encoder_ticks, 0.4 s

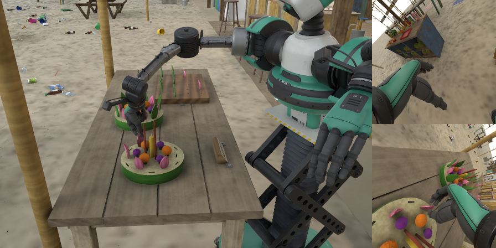R joints 97 33 -105 74 78 -102 119, 541 -248 64, -25 12 -96, 10 -98 -15, 18, tips 14 30 124, 24 63 125, 6 63 125, -10 41 62, -21 39 58. L joints 83 113 -52 136 86 -78 47, 350 401 281, -1 0 -100, -94 -34 0, 96, tips 15 12 123, 21 -106 124, 4 -106 125, -13 -107 122, -28 -104 102. Torso joints 259. Base. Camera 804 745 612, -37 -81 -45, -91 41 0
3156,2425,851,2895,2934,888,3407,18,14,30,124,24,63,125,6,63,125,-10,41,62,-21,39,58,2989,3338,1459,3597,3025,1157,2581,96,15,12,123,21,-106,124,4,-106,125,-13,-107,122,-28,-104,102,259,0,0,2048

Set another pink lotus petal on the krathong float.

3251,2497,854,2968,2938,847,3310,18,14,30,124,24,64,125,6,63,125,-10,41,65,-21,39,59,2990,3337,1461,3596,3026,1156,2581,96,15,12,123,21,-106,124,4,-106,125,-13,-107,122,-28,-104,102,259,0,0,2048
